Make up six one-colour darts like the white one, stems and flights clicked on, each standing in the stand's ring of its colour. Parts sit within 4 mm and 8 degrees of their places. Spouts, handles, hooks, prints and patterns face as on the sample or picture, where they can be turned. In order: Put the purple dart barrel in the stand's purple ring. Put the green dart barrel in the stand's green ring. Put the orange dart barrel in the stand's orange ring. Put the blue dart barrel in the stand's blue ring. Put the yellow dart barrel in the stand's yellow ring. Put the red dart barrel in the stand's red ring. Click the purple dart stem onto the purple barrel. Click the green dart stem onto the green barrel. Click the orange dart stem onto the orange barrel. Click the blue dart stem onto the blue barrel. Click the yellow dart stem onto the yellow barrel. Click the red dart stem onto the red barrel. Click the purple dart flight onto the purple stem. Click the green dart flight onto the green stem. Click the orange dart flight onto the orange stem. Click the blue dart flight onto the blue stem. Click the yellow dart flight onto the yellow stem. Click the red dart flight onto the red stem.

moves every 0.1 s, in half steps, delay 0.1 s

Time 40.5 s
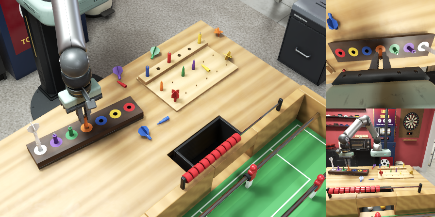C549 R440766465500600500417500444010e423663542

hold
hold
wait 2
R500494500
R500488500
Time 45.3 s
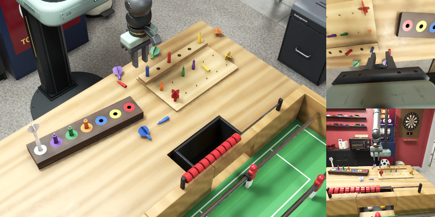C549 R481757518500600499425499434028e437641573

R515528516
R506518505
hold
hold
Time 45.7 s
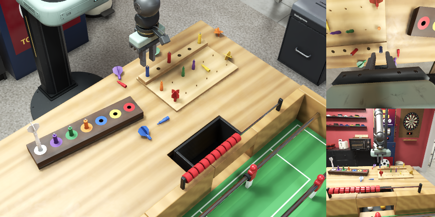C549 R486762524500600500426500432028e441643573

hold
R500514500
R499528501
R499534501
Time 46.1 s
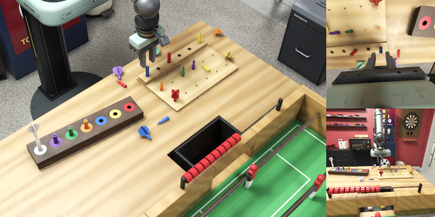C549 R486763524500600500426500432028e441644573

R500532500
R500526500
R500518500
R500510500
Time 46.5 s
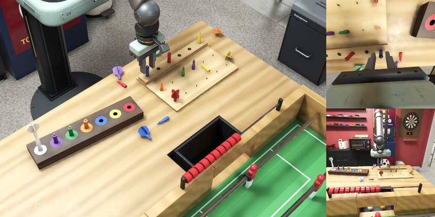C549 R486771524500600500426500432028e443647570

R500506500
hold
hold
R500500500500500500472
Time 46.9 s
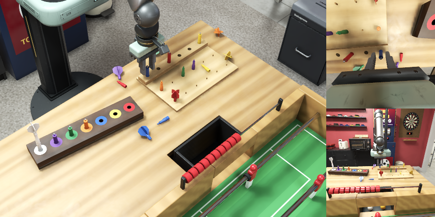C549 R485772524500600500426500432028e444648570

hold
hold
hold
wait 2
R500484500
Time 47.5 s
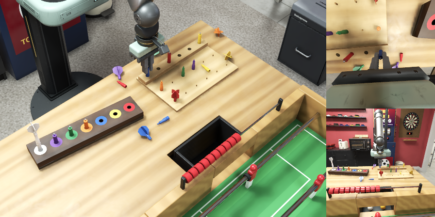C549 R485772524500600500426500432010e444648570

R499468499
R494458492
R486454479500502500500
R469456453500504500500
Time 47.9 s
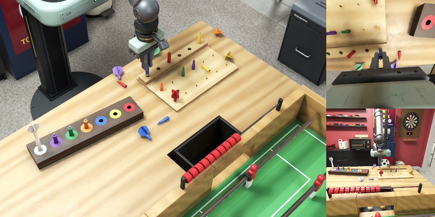C549 R485766523500600500426500432010e441645572

R451460429500506500500
R440468411500508500500
R433478404500508500500
R433488402500508500500
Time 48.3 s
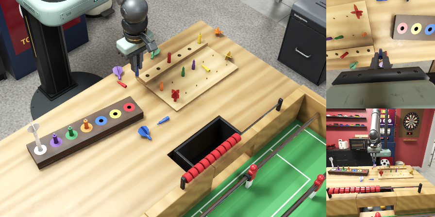C549 R476757509500600500423500436010e435644568

R433494402500508500500
R433502402499508501500
R434508406499508501500
R443516419500508500500
